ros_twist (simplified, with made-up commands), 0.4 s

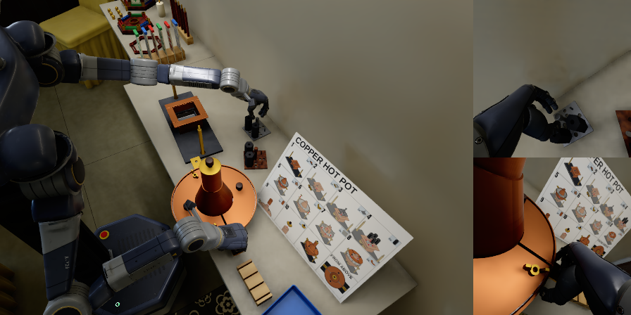R 426 -353 829, 2 0 -100, 100 0 2, 37, tips 15 11 124, 15 83 126, 7 43 74, -10 40 66, -22 39 60. L 726 86 871, 0 0 -100, -99 -12 0, 21, tips 15 -29 124, 24 -65 125, 6 -66 125, -10 -40 66, -22 -39 60. Base. Camera 287 -706 1741, 25 57 -79, 91 -41 -1

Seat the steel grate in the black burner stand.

right_twist: {linear: {x: 0.000, y: 0.000, z: 0.000}, angular: {x: 0.00, y: 0.00, z: 0.00}}
right_gripper: {position: 0.037}
right_thumb: {thumb_x: 0.000, thumb_y: 0.000, thumb_z: 0.000}
right_index: {index_x: 0.000, index_y: 0.000, index_z: 0.000}
right_middle: {middle_x: 0.000, middle_y: 0.000, middle_z: 0.000}
right_ring: {ring_x: 0.000, ring_y: 0.000, ring_z: 0.000}
right_little: {little_x: 0.000, little_y: 0.000, little_z: 0.000}
left_twist: {linear: {x: 0.001, y: -0.002, z: -0.060}, angular: {x: 0.00, y: 0.00, z: 0.00}}
left_gripper: {position: 0.021}
left_thumb: {thumb_x: 0.000, thumb_y: 0.000, thumb_z: 0.000}
left_index: {index_x: 0.000, index_y: 0.000, index_z: 0.000}
left_middle: {middle_x: 0.000, middle_y: 0.000, middle_z: 0.000}
left_ring: {ring_x: 0.000, ring_y: 0.000, ring_z: 0.000}
left_little: {little_x: 0.000, little_y: 0.000, little_z: 0.000}
cmd_vel: {linear: {x: 0.000, y: 0.000}, angular: {z: 0.000}}
